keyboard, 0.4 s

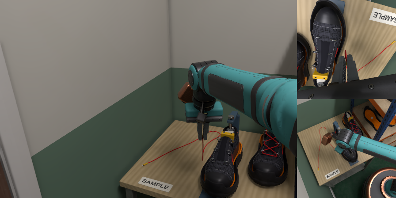R 152 444 771, 1 98 18, -100 0 4, 5. Camera 615, -2 36 93, 100 7 0

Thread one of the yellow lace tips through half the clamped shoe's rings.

> d7 f19 s68 e13 x5
